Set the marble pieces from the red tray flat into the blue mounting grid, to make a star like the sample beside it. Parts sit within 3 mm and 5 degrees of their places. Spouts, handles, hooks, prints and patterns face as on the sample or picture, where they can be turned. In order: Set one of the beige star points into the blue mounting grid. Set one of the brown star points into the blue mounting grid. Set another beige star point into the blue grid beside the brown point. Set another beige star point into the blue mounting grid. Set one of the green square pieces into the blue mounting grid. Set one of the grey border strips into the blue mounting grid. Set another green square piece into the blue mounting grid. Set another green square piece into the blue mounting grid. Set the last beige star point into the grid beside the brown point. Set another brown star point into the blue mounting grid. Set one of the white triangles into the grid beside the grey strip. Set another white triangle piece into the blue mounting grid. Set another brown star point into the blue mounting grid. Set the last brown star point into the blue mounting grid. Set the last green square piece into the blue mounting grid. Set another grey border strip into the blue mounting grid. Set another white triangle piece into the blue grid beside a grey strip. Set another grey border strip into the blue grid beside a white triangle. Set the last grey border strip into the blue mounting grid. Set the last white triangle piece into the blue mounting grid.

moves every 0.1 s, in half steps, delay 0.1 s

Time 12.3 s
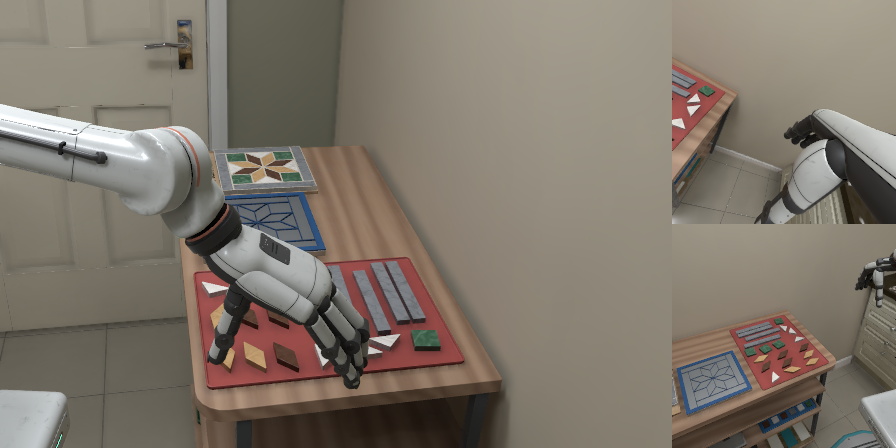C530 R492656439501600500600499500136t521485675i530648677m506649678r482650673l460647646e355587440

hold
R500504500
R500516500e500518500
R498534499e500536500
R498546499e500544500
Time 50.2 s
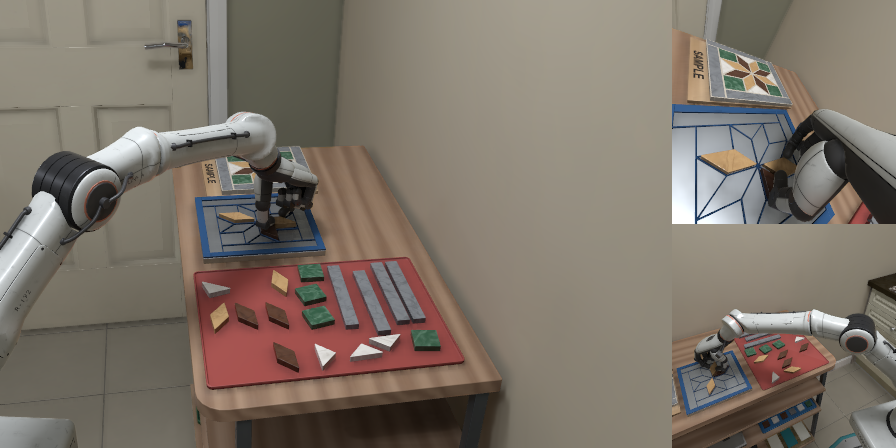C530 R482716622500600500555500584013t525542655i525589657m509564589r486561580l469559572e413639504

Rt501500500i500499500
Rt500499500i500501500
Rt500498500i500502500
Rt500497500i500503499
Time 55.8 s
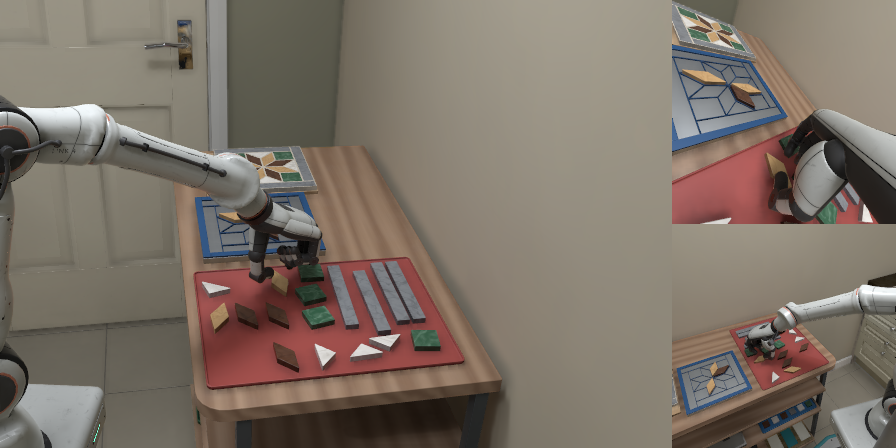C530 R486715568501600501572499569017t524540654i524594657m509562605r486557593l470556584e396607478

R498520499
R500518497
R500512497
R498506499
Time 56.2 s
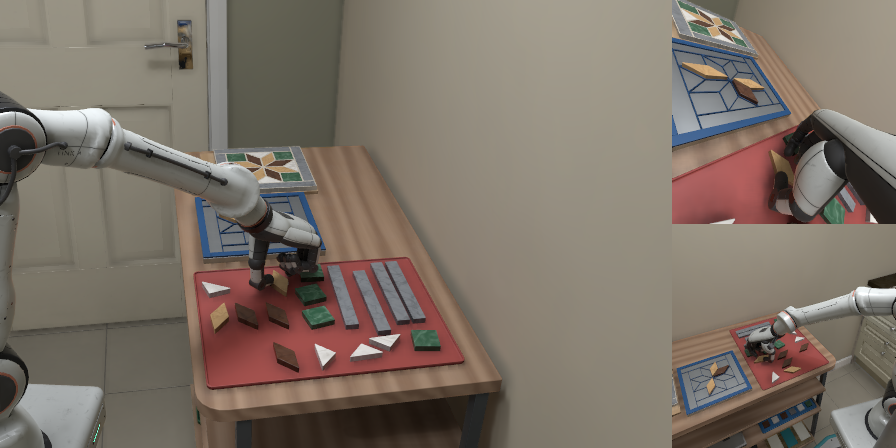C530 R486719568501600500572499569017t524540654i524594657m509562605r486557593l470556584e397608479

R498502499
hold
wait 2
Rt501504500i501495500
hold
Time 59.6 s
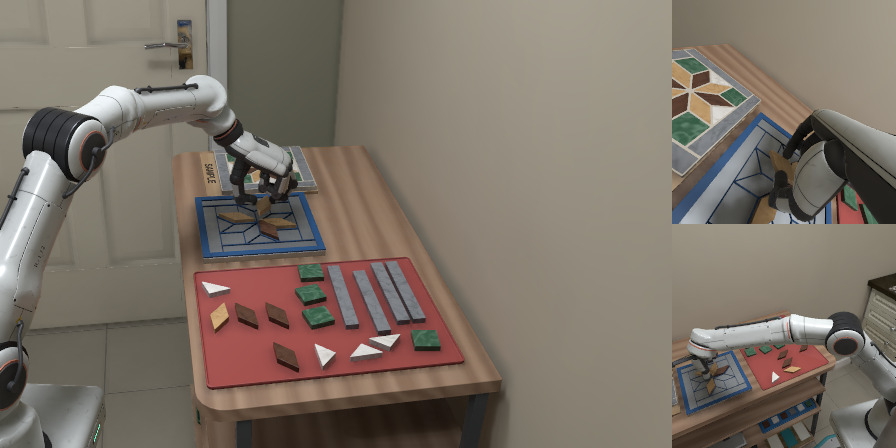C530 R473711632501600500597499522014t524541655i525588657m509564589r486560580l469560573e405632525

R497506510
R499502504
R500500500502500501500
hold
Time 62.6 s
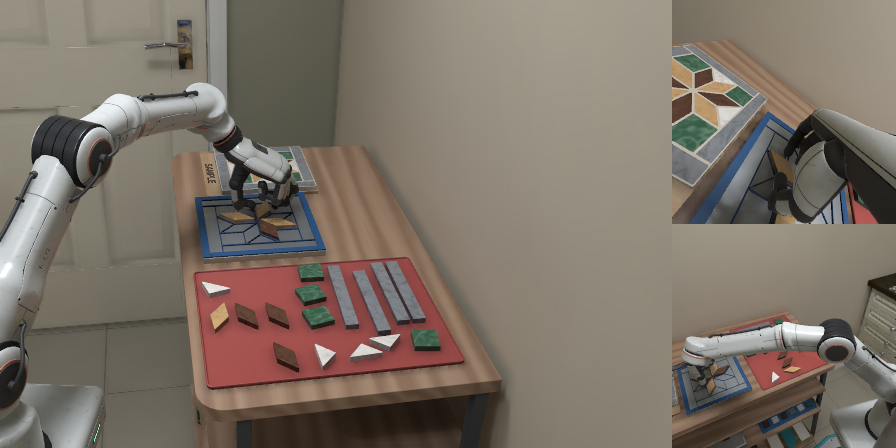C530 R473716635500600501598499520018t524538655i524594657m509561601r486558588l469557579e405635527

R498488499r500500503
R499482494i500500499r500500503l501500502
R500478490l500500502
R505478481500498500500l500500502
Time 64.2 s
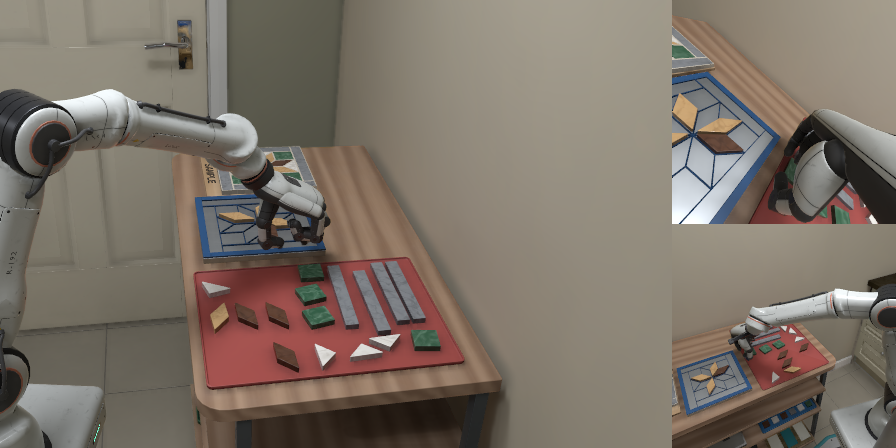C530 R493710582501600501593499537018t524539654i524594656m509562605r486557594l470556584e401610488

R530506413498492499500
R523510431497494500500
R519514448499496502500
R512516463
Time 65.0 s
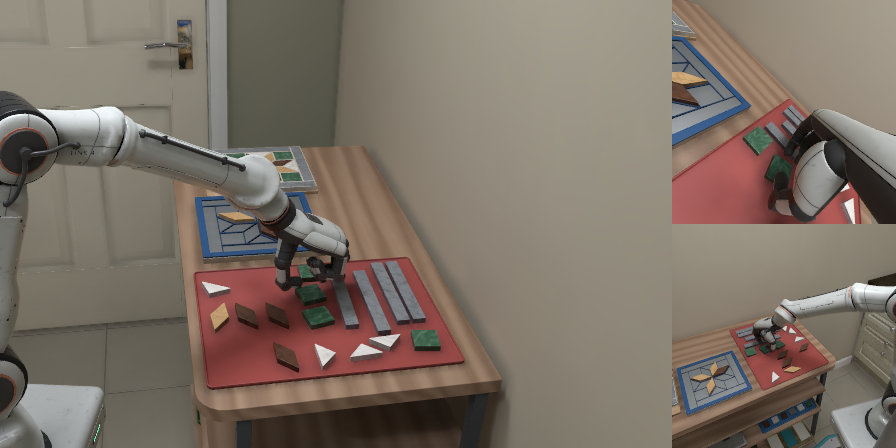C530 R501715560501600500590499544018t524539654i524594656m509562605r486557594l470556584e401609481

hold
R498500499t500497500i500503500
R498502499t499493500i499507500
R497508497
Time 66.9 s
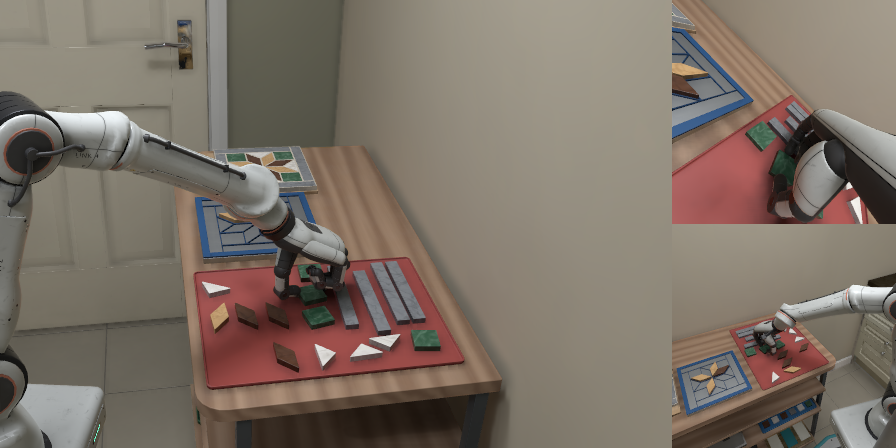C530 R501719560501600500590499544023t524536655i524597656m509562604r486557593l470556584e402609482

Rt501507498i501493498m500500495r500500496l501501496
Rm500500496r500500496l501501496
Rm500500496r500501496
R500496497m500500496r500501496l500501497
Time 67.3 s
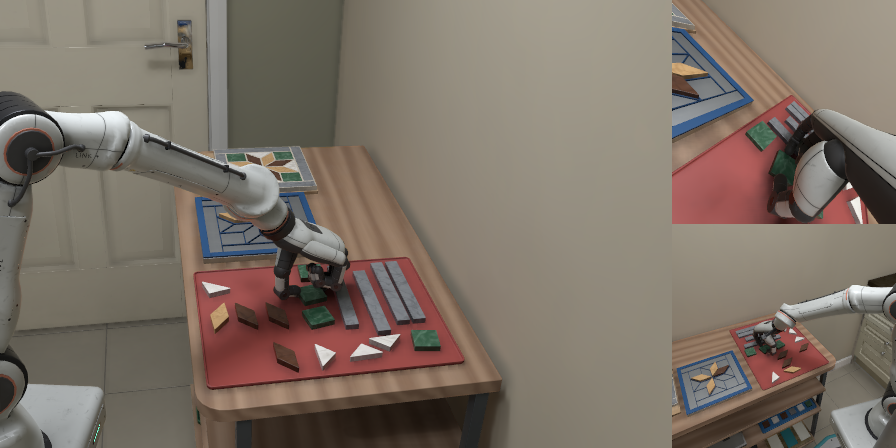C530 R501719560501600500590499544023t524536655i524597657m509562599r486557588l470557579e402609482

R500490497m500500496r500501496l500501497
R497478500m500500496r500501496l500501497
R496466505m500500496r500501496l500501497
R494460516500502500500
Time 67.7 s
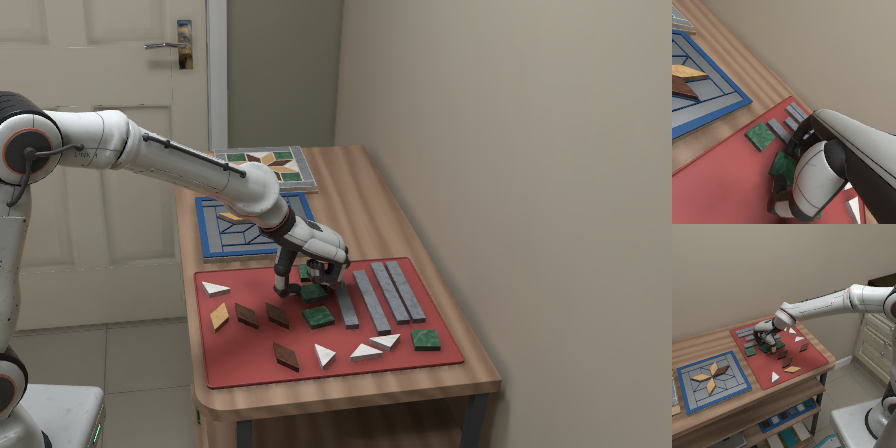C530 R501716560501600500590499543023t524536655i524597657m509562593r486558583l469558575e400609481

R493464531500506500500m500501497r499502498l500501498
R488474547500508500500
R482482566500508500500
R480488584500510500500m500501499r500502499
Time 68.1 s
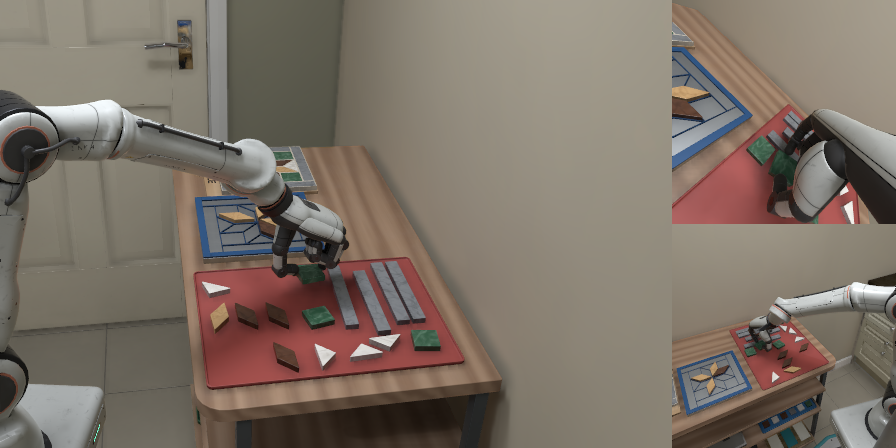C530 R499710569501600500592499539023t524536655i524597657m509563589r486560580l469559572e401609484

R477494595500512500500
R474498601500512500500
R473498602501512498500
R477500595501512498500
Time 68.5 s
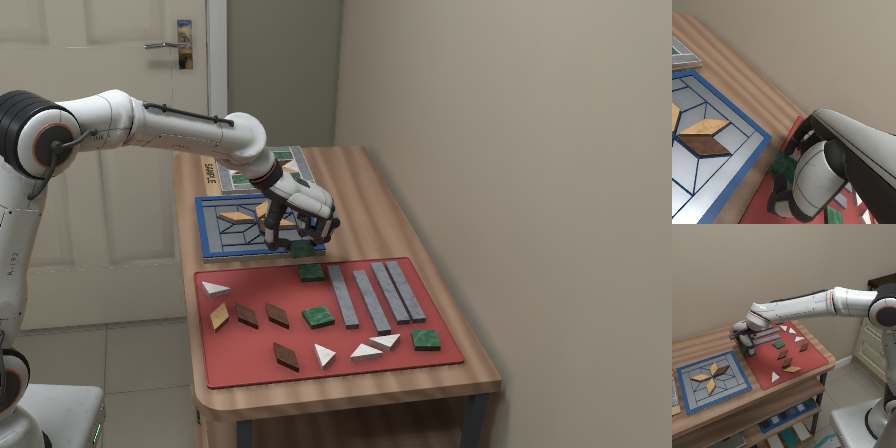C530 R494709590501600500595499531024t524536655i524597657m509564589r486561580l469559572e405615498

R478504583503510500500
R482506566502508501500
R488508550500506500500
R493508533501504498500
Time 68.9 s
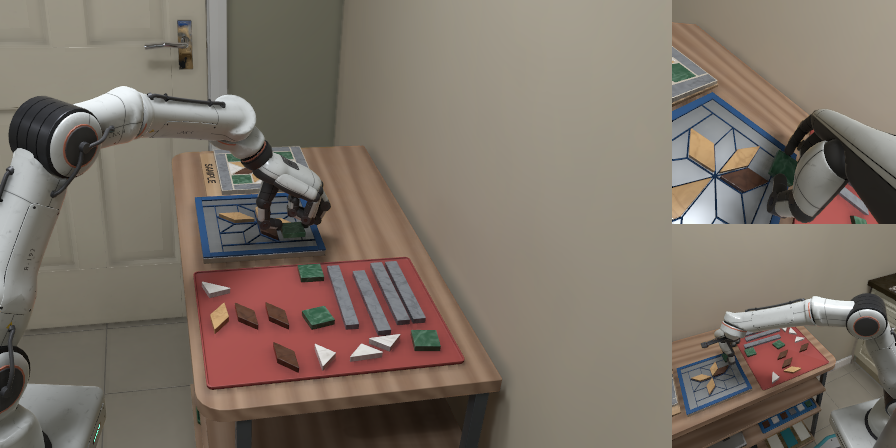C530 R490710608500600500597500523024t524536655i524597657m509564589r486561580l469559572e407621509

R495508519
R495504509
R496502505
hold
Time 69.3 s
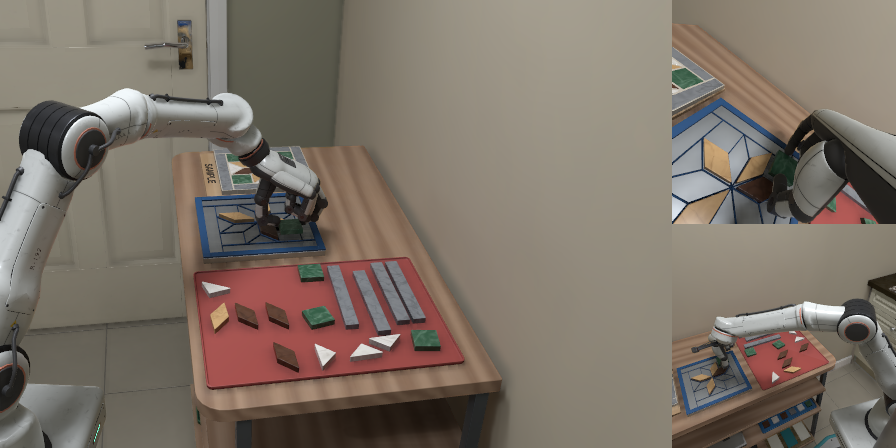C530 R489712612501600500598499522024t524536655i524597657m509564589r486561580l469559572e408623512

hold
hold
R500500497502502501500
R497502497
R497506497500502500500
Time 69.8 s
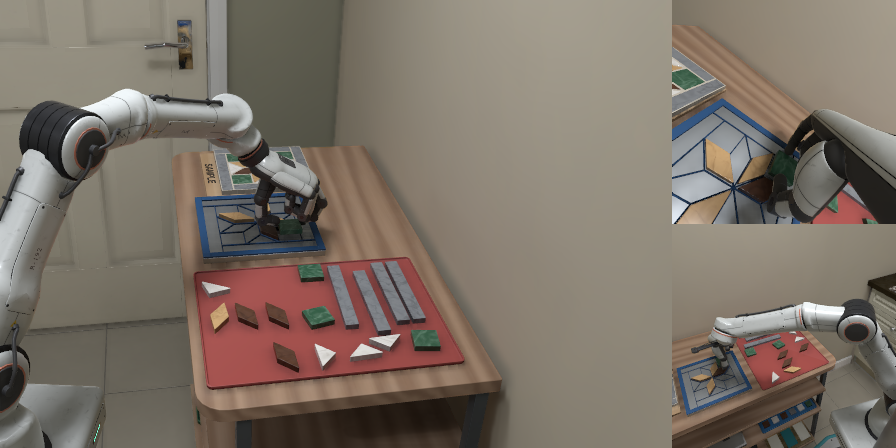C530 R489713612500600501598499521024t524536655i524597657m509564589r486561580l469559572e408623512

R498508499
R498510499
R500508497
R500504497
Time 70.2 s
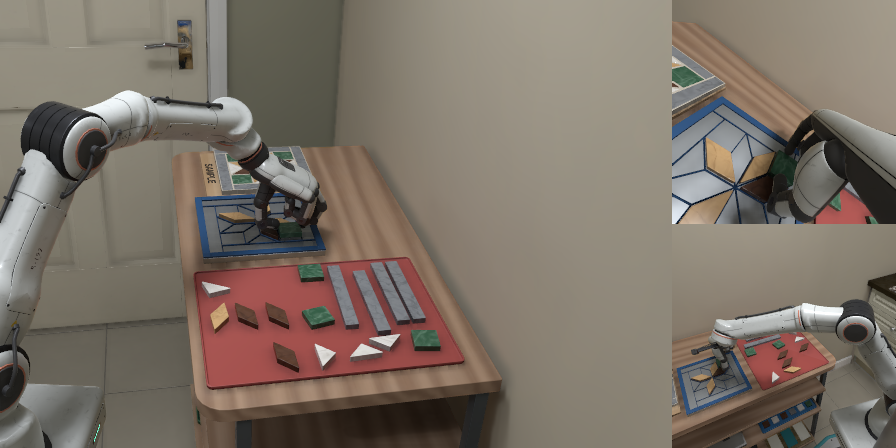C530 R488715612501600501598499520024t524536655i524597657m509564589r486561580l469559572e408624513

R498502499
hold
hold
Rt500505498i501495498
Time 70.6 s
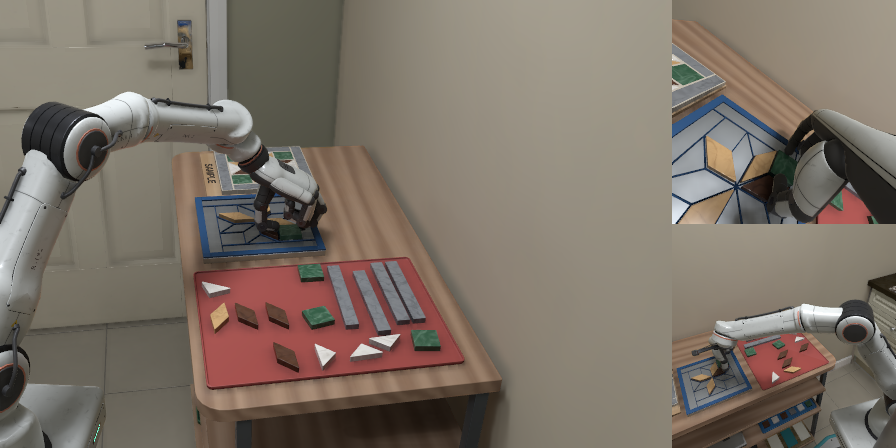C530 R488716612501600501598499520024t524536655i524597657m509564589r486561580l469559572e408624513

Rt500502499i500498499
Rt500499500i500501500
Rt500498500i500502500
R500498497t500497500i500503500
Rt500497500i500503500
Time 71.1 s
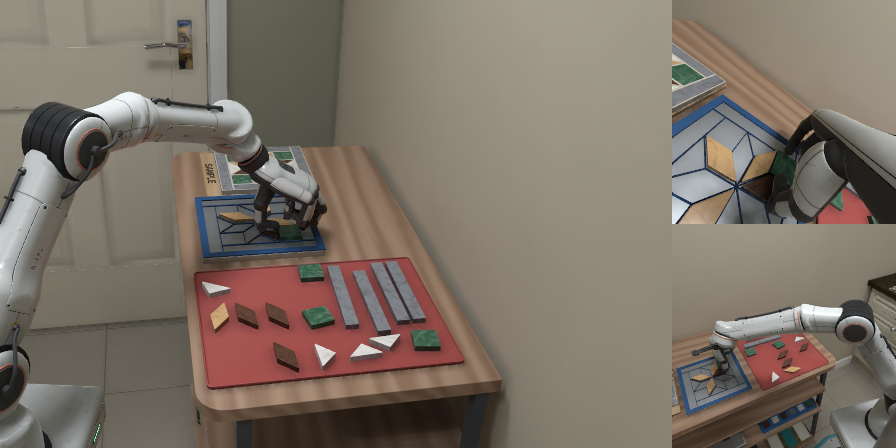C530 R488716612501600501598499520025t524535654i524598657m509564589r486561580l469559572e408624513

Rt500497500
hold
hold
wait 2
R498492499t499499501
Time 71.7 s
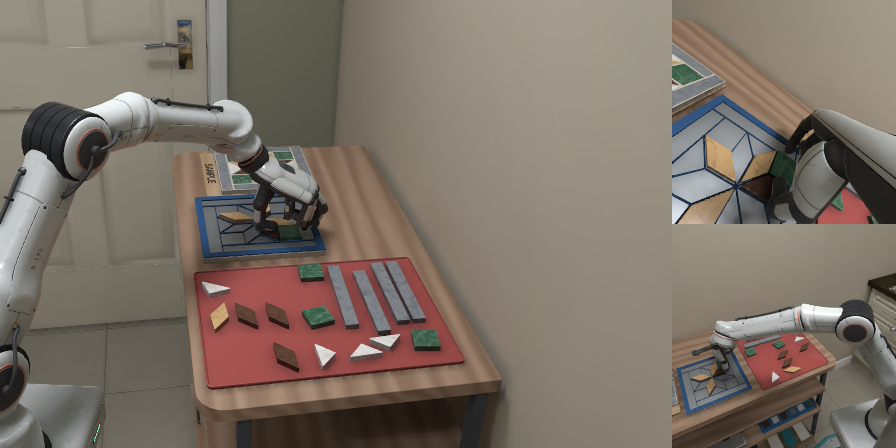C530 R489716612501600501598499520029t524532654i524601657m509564589r486561580l469559572e408624513

R497484497
R499478494t499500500m500498505r501499502l500499502
R503478490t500501500m500499508r501497508l500497508
R511480478m500499508r500498506l500499506
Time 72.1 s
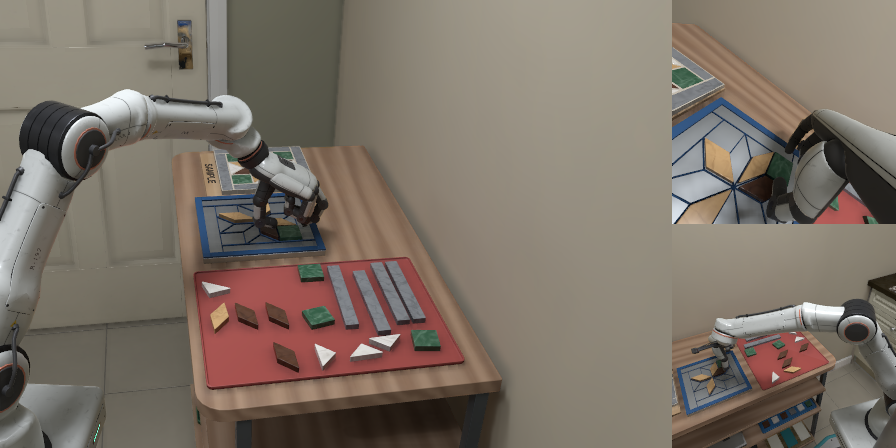C530 R489712611501600501598499520029t523532655i524601657m509563593r487560582l469558575e408623511

R518482466m500500509r499498509l501499504
R526486449500502500500m500500508r499498507l502498504
R533490434m500499507l501498504
R539494424r500500503l501498504
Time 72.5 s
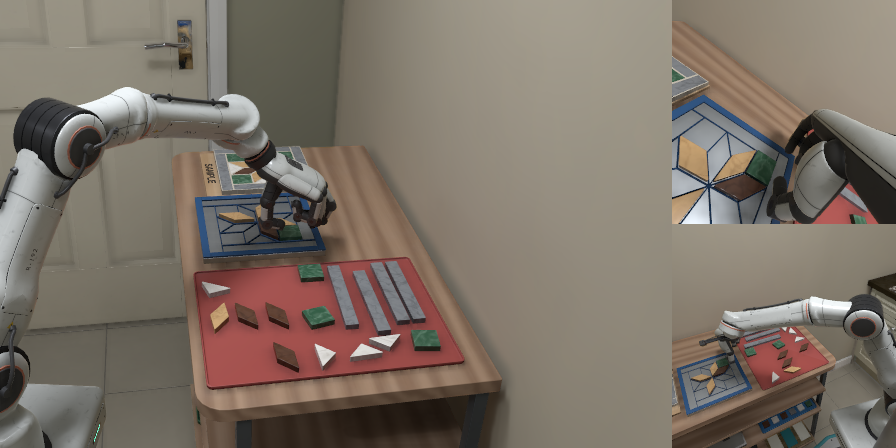C530 R495710601501600501598499520028t523532655i524601657m509562603r486557592l470555581e408619505

R542496418500502500500l500500503
R543498416r500500501
R543498416
R545498413498502499500
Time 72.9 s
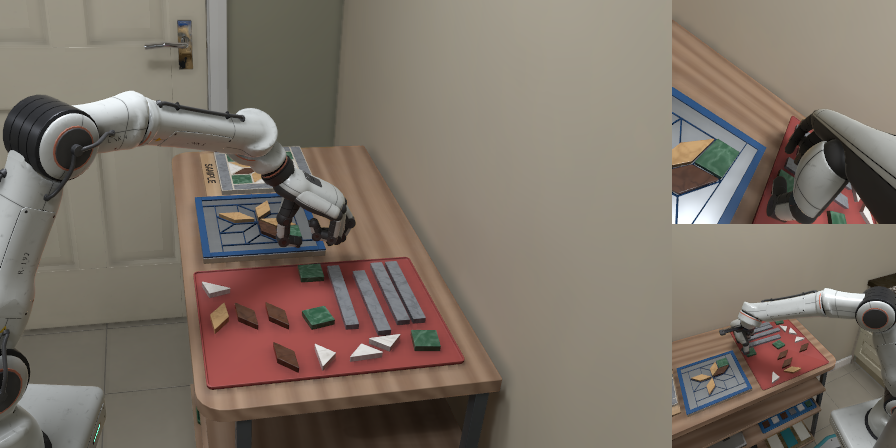C530 R505710583501600501598499519028t523532655i524601657m509562605r486557594l470555584e408615496

R543498416
R537504424500502500500
R532510436
R525516451498502499500
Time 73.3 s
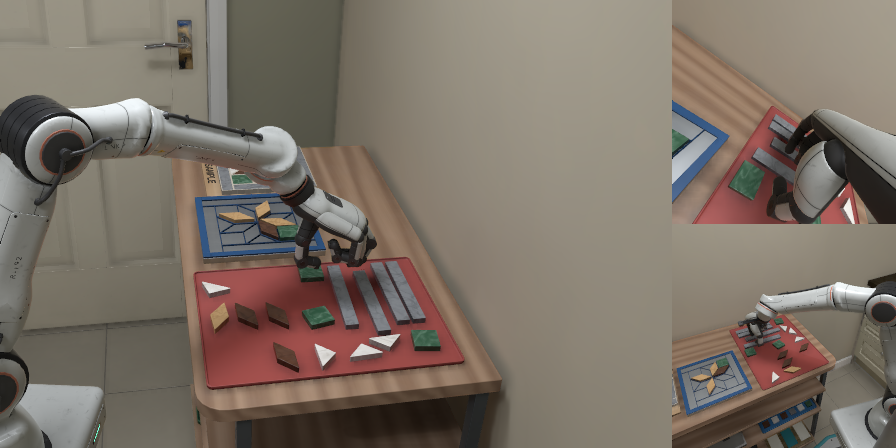C530 R513711566500600501598500518028t523532655i524601657m509562605r486557594l470555584e409613489

R516516464
R509516476
R507512485
R502508491
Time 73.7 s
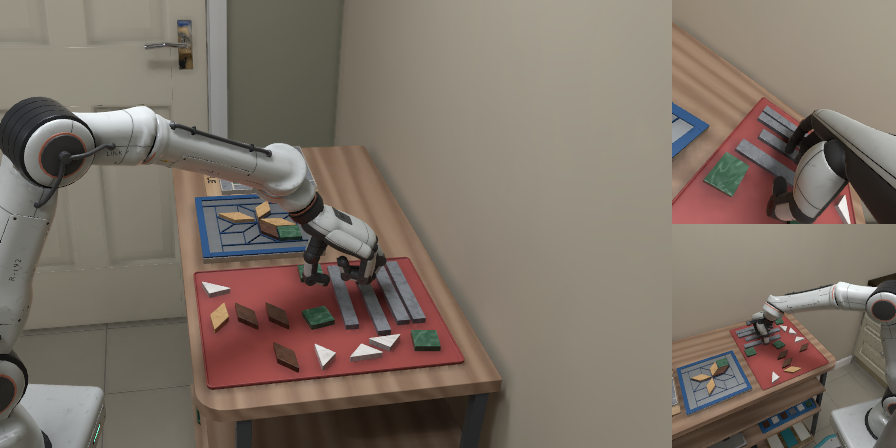C530 R517715561501600501598499517028t523532655i524601657m509562605r486557594l470555584e410613488

R499504494
hold
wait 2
Rt501507500i500495500
R497500500i501490500
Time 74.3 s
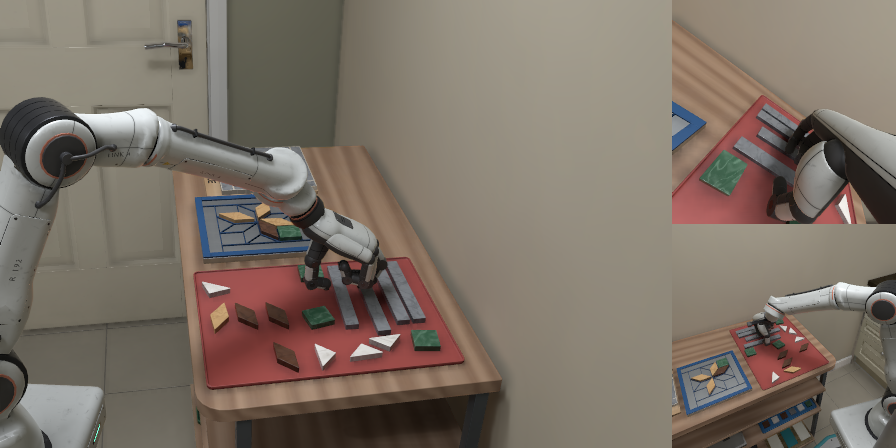C530 R517716560501600500598499517028t523532655i524601657m509562605r486557594l470555584e410613488

R497502500i500495500
R498504499t501503500i501495500
R498506499t500502500i500497500
R498508499
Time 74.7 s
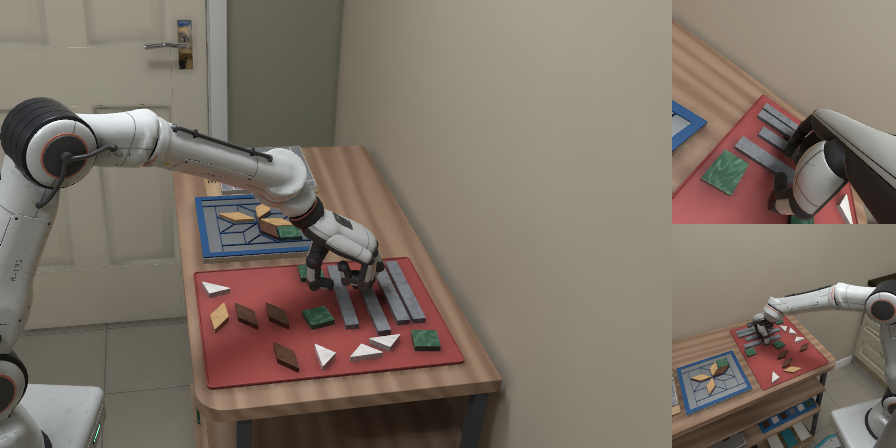C530 R517717561501600500598499517017t524539655i524593657m509562605r486557594l470555584e410613489

R498508499t500502500
R498508499t500499499i500498499
R498506499t500502499i501496499m500500499r500500498l501501499
R498504499t500499500i500499500m499500501r500500501l501500500
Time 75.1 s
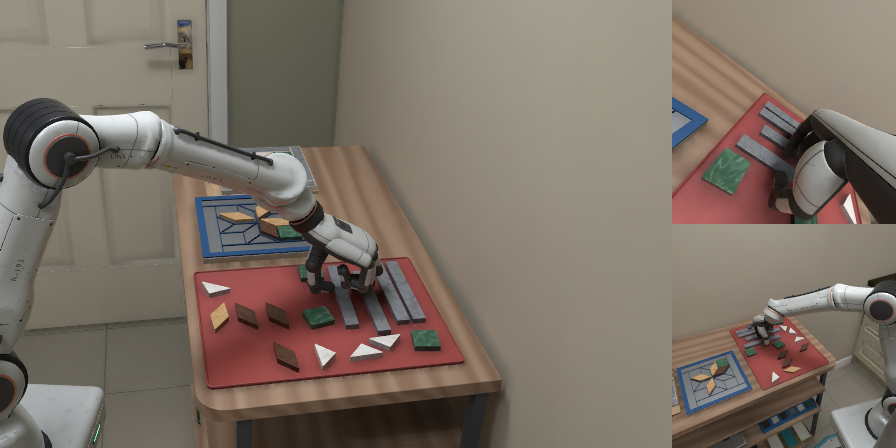C530 R517719561501600500598499517014t524541655i525590657m509562605r486557594l470555584e411614489

Rt500503499i500498499m499500500r500500499
Rt500502500i500502500m500500501r500500501l500500501
Ri500501500
hold
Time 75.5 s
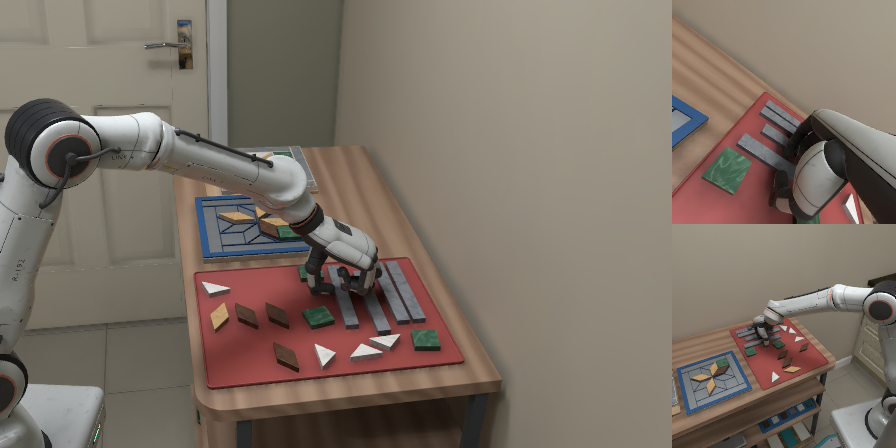C530 R517719561501600500598499517011t524543654i525589656m509561605r486557594l470555584e411614489

Rt500502500i500498500
Rt500504500i500495500
Rt500504500
Rt500504500i500495500
Rt500499500i500499500
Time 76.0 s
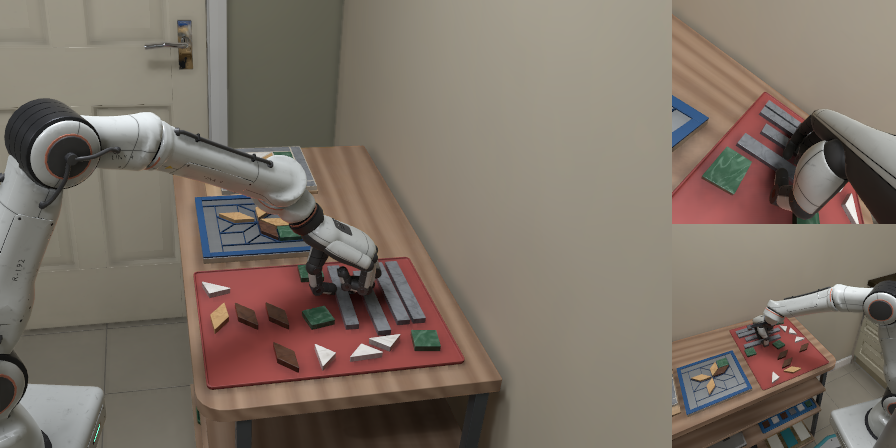C530 R517719561501600500598499517007t524546655i525586657m509561605r486557594l470556585e411614489

Rt500501499i500497499m500500499r500500499l500500499
Rt501504498i501495497m500500496r500500496l501500496
Rt501506498i501494497m500499495
Rm500500495r500500496l501501496
Rt500507497i501493497m500500495r500500496l501501496
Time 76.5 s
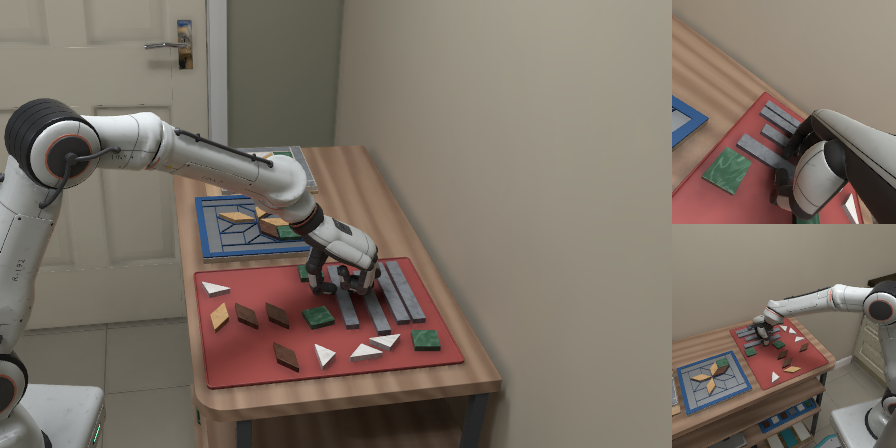C530 R517719561501600500598499517007t524546655i525586657m509561601r486557590l470556581e411614489

Rm500500495r500500496
R497492497m500500496r500501496l500501497
R497484497t501507497m500500496r500501496l500501497
R497468503m500500496r500501496l500501497
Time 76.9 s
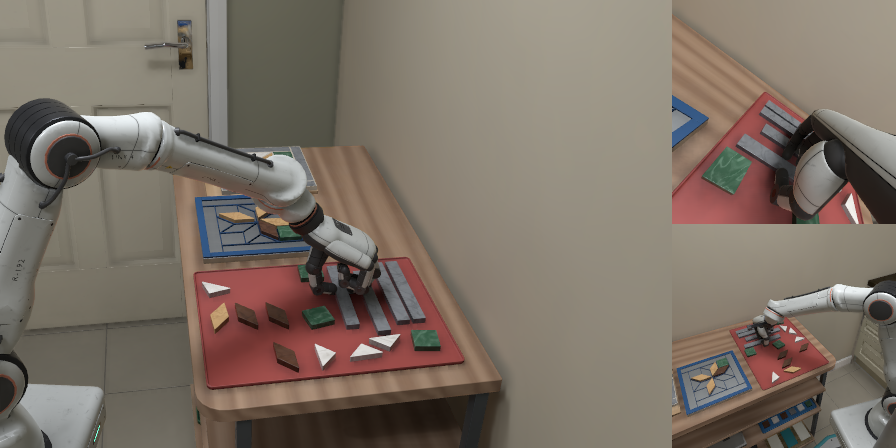C530 R516719561501600500598499517007t524546655i525586657m509561595r486557586l470557577e411613489

R495458509
R492456522m500501497r499501497l500501497
R488462537
R482472557500498500500
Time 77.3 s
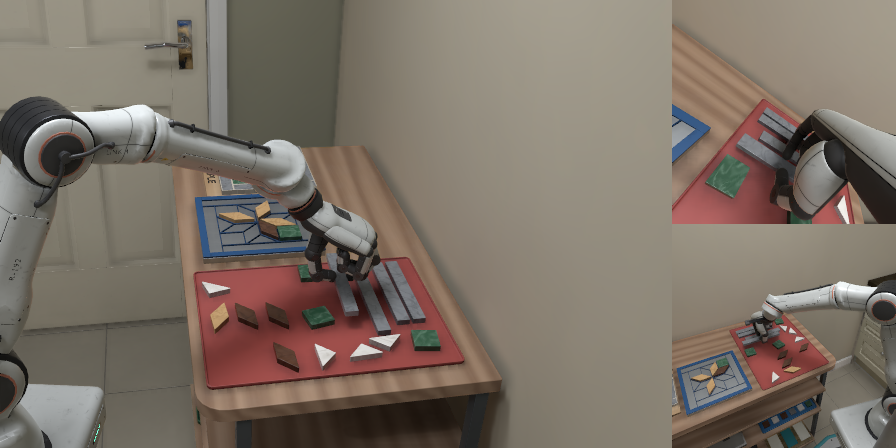C530 R515711565501600501598499517007t524546655i525586657m509562591r486558582l469558574e409613489

R476484571m500502498r500502498l500501499
R471492585
R470494594500498500500
R468496596
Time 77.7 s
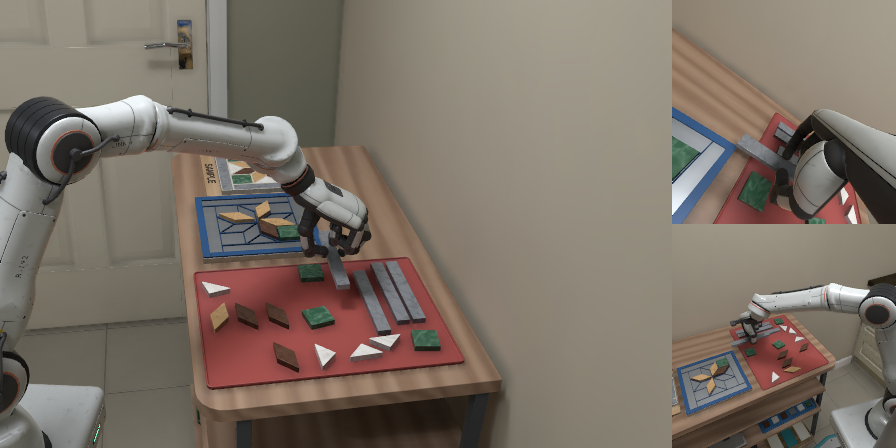C530 R510708582501600500598499518008t524546655i525586657m509564589r486560580l469560572e411617498

R470498597
R468498596
R468498596503498500500
R468496596
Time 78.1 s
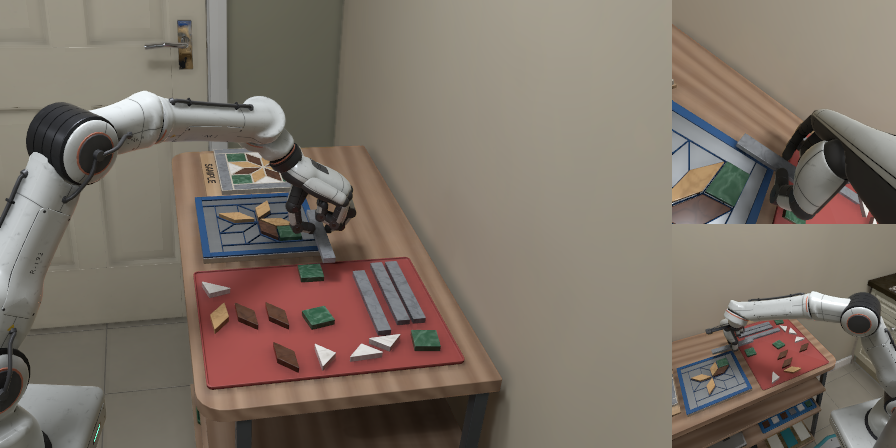C530 R503708604501600500598499519008t524546655i525586657m509564589r486560579l469560572e413624511

R470498597
R473500584500498500500
R476504571
R483506553503498500500
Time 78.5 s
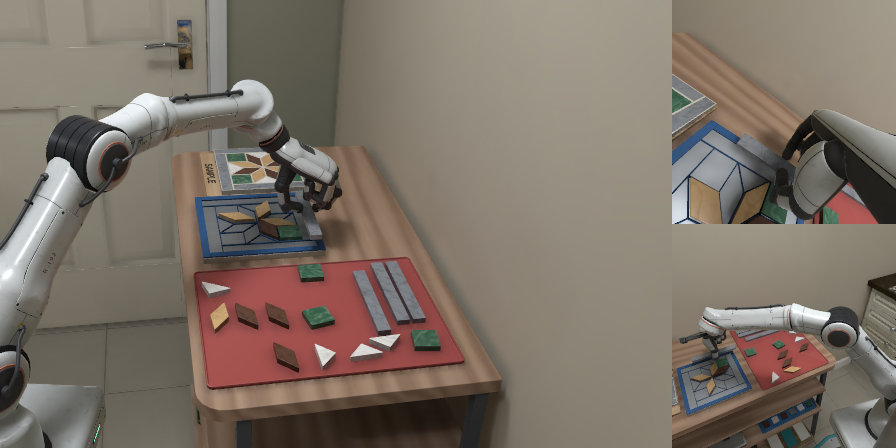C530 R497709624500600499598500520008t524546655i525586657m509564589r486560579l469560572e414636524

R487508538
R491506526
R496506515
R498504506
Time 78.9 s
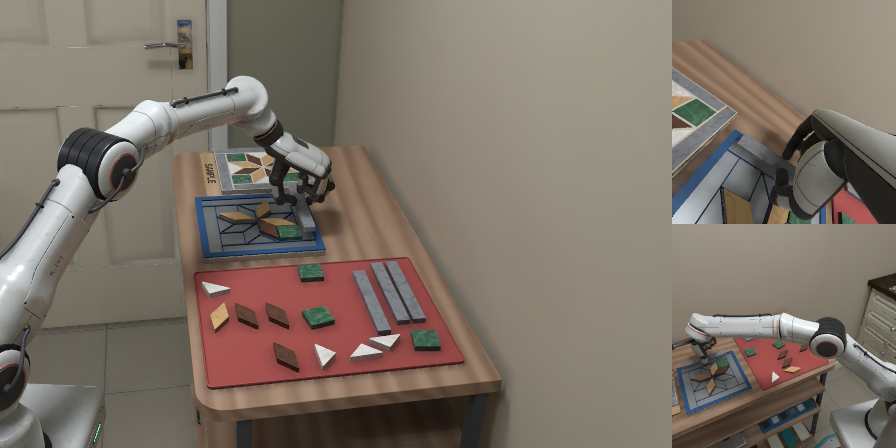C530 R494711632500600500598500520008t525546655i525586657m509564589r486560579l469560572e415640528

hold
hold
hold
hold
R498500499500498500500
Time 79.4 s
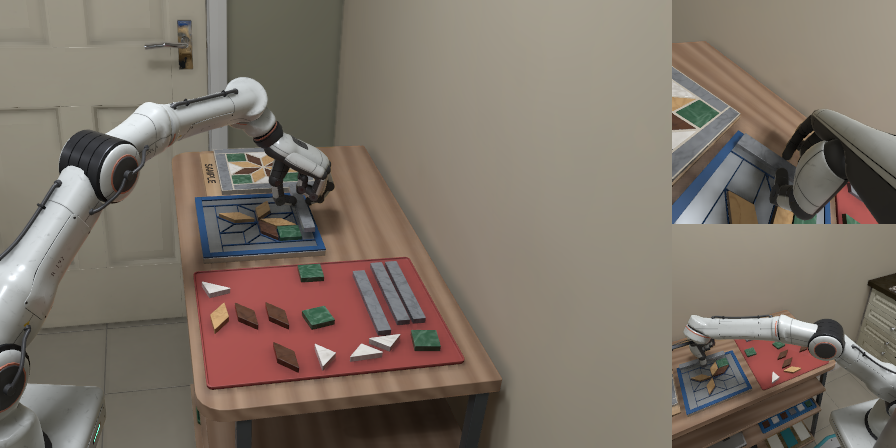C530 R494711633500600501598499520008t525546655i525586657m509564589r486560579l469560572e415641528

R498504499
R497510497500498500500
R497512497
R498512499
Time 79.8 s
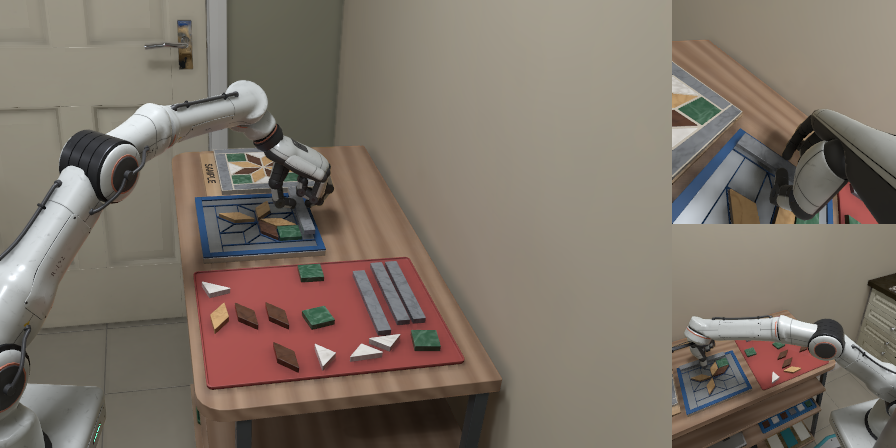C530 R494714633500600500598500522008t525546655i525586657m509564589r486560579l469560572e415641528

R498512499
R500508497
R500504497
hold
